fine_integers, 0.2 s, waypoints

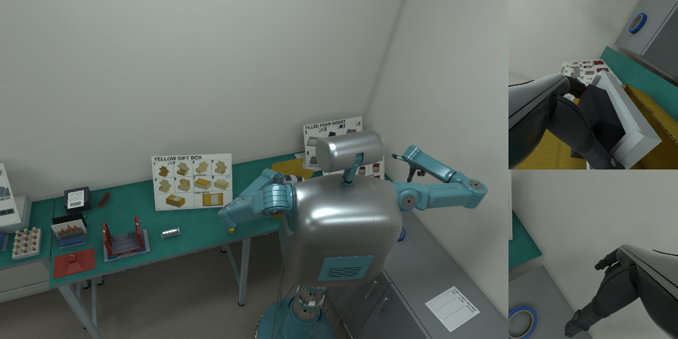R 339 -529 338, -12 -13 -98, 47 -88 6, 69, tips 15 -11 123, 15 104 124, 6 44 74. L 445 69 187, 37 -13 -92, -23 95 -23, 96, tips 15 24 117, 21 -112 119, 5 -110 123. Base. Camera -797 455 1472, 73 -11 -68, -9 -99 6
33918,-52921,33777,29429,7234,-2222,6944,1489,-1069,12349,1513,10373,12434,626,4377,7383,44493,6878,18663,-3801,27410,-2586,9600,1524,2352,11716,2111,-11156,11860,460,-11011,12343,0,0,0

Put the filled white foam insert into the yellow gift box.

33869,-52932,33786,29451,7290,-2201,6947,1475,-1015,12353,1491,10282,12479,627,4378,7393,46184,7349,14471,-3784,27363,-2600,9600,1289,1056,12117,1996,-10145,12217,364,-9708,12465,-76,-3,8
